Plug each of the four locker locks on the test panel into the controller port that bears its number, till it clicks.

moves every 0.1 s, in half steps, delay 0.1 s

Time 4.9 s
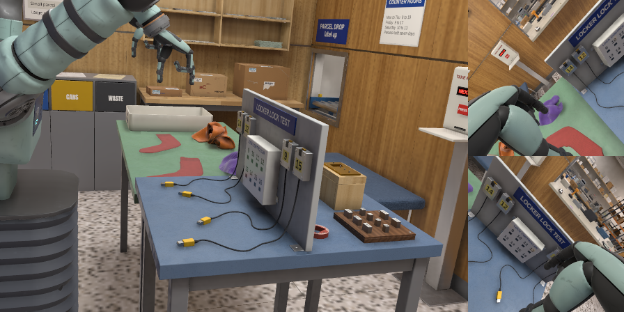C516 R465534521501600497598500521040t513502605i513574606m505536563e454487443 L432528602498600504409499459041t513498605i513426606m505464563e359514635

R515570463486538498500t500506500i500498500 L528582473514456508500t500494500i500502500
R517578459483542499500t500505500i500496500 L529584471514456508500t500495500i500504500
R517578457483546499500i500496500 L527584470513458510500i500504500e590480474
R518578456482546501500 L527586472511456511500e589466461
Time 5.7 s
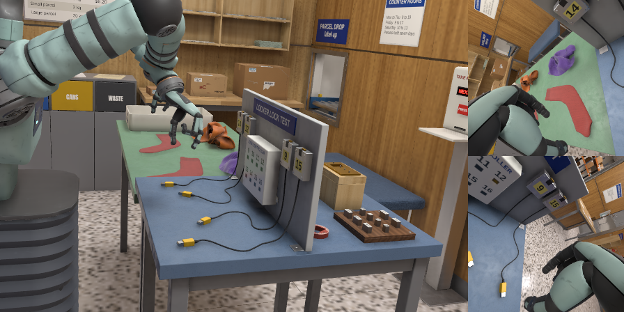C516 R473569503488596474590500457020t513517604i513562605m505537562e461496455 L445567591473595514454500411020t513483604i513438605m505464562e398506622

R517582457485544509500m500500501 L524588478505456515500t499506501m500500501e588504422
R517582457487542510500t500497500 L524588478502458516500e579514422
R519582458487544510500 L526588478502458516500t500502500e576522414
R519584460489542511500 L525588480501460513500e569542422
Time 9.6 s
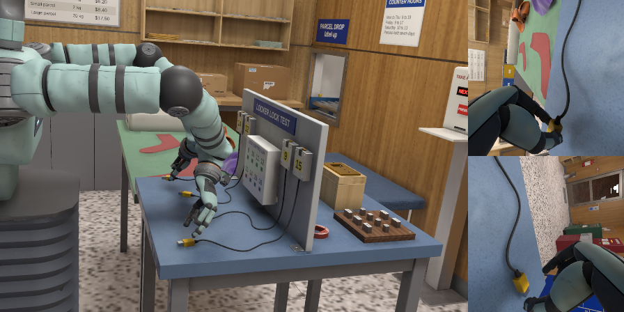C516 R481611485452585478541500409026t513512604i513566606m505536562e471531458 L457612580447585496507500400004t512474605i514451606m505463560e433527587

L515436480500556500500i501509497
L518444477500560500500t502489497i502511496m500500497
L519450475500560500500t502487496i502513495
L519454475500562500500t502485496i503514495m500500497
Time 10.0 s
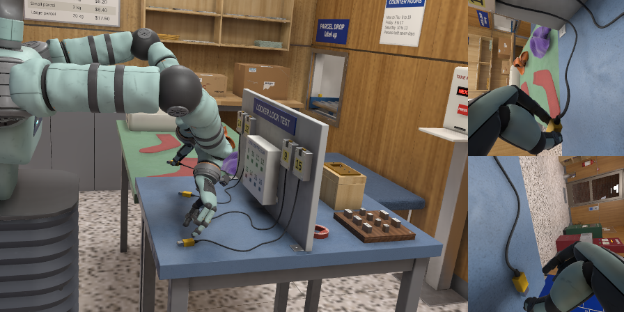C516 R480611485452585478541500409026t513512604i513566606m505536562e471531458 L461599576451585519464500407005t513474604i513451606m505463556e432517587

L519458475500562500500t502483495i503516494e489488515
L519462475500562500500t502482494i503517493m500500498e490498524
L518468477500562500500t502481493i502520492m500499498e490504529
L518472477500562500500i502520491e489508532
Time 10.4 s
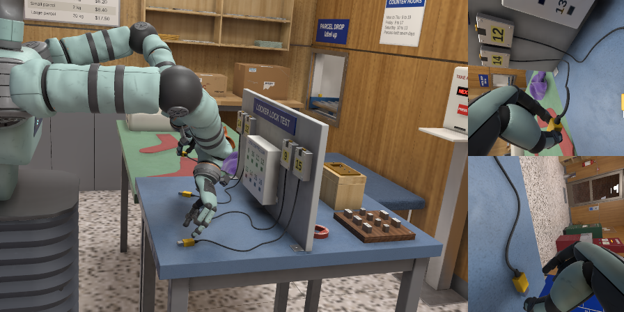C516 R480611484452585478541500409026t513512604i513566606m505536562e471531458 L467591571465585540425500434004t513474604i515451606m505463554e429513590

L519476475500562500500e487518538
L519480475500562500500
L521484476500562500500
L522486477498562499500
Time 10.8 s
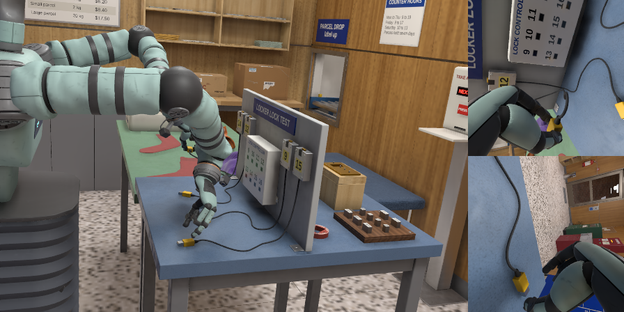C516 R480611485452585478541500409026t513512604i513566606m505536562e471531458 L472586566488585552403500477004t513474604i515451606m505462553e426516598

L522492477498564499500
L522496477501564498500
L523502475500562500500
L527508476498564499500t504481493e479528530
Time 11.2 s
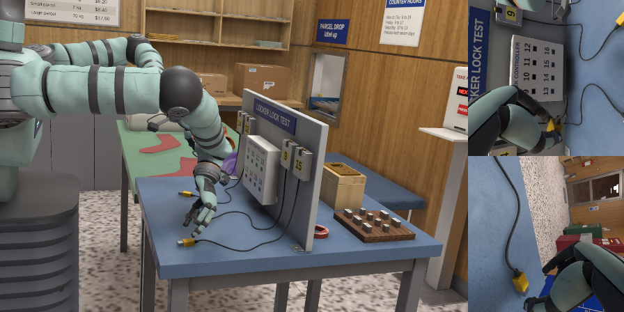C516 R480611485452585478541500409026t513512604i513566606m505536562e471531458 L479585560514584552403500525004t513474604i515451606m505462553e422522608

L529510477498564499500
L529516477498564499500
L533524477497562501500
L540532477499560502500
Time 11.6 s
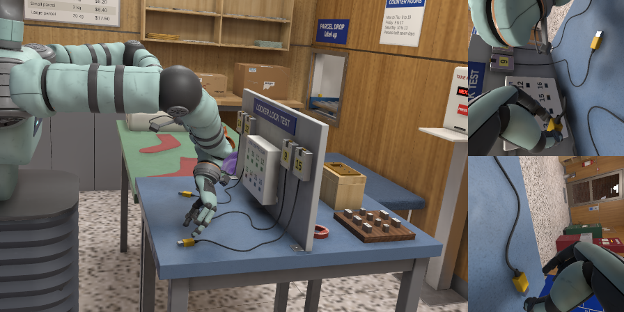C516 R480611485452585478541500409026t513512604i513566606m505536562e471531458 L486588555536584539427500568004t514474604i515451606m505462553e417527614

L543540479499558502500
L544544481497552501500e524504473
L547544487498542499500e531490461
L547534496498528499500e534486453
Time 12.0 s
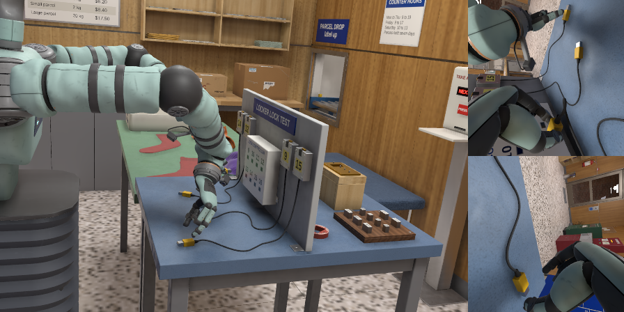C516 R481611485452585478541500409026t513512604i513566606m505536562e471531458 L497597550548585521461499592004t514474604i515451606m505462553e420530612

L545522501498516499500e531494456
L532508502e520504472
L516502504501502498500e508514490
L504500502t503484494i501516493e503514497
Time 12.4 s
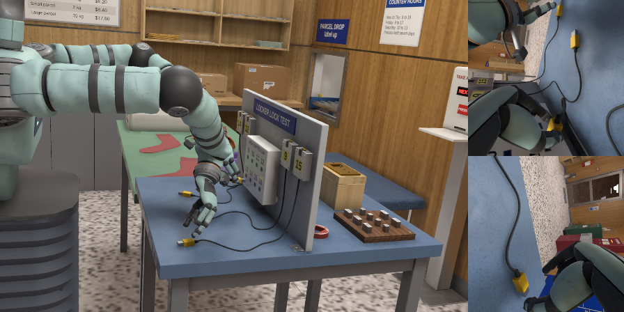C516 R481611485452585478541500409026t513512604i513566606m505536562e471531458 L506602550551585515470500596004t514474604i515451606m505462553e426528603

Lt503489497i500511496e503510497
L496496498t503491497i500509497
Lt501490497
Li501509497
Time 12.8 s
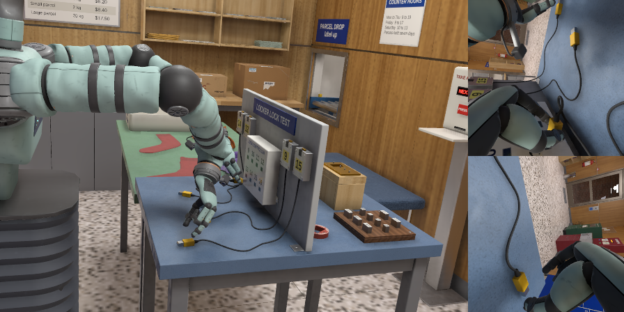C516 R480611485452585478541500409026t513512604i513566606m505536562e471531458 L506602550551585515471500596005t516474604i513451606m505462553e426529603

Lt499491497
hold
L498496499499506497500
L501496498498512495500
